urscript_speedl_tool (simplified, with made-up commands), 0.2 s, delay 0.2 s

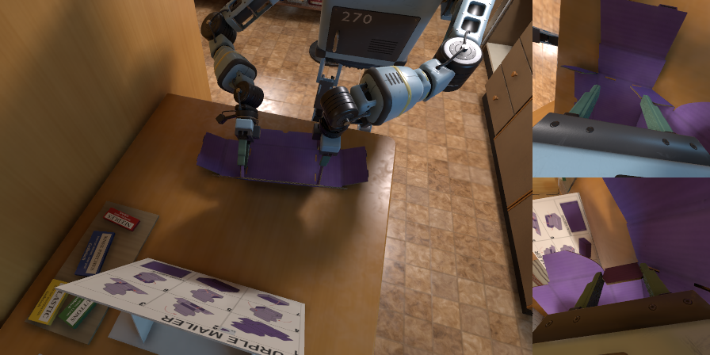R -66 726 558, -8 53 -85, 5 85 52, 64. L 173 679 571, 2 98 21, -11 21 -97, 72. Base. Camera 1544, 1 82 57, 100 -1 0

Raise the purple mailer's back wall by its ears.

right: speedl(in_tool([0.003, 0.000, -0.002, -0.01, -0.03, 0.01]), a=5)
right: rq_move(68)
left: speedl(in_tool([0.000, 0.000, 0.000, 0.00, 0.00, 0.00]), a=5)
left: rq_move(84)
set_base([0.000, 0.000, 0.00])
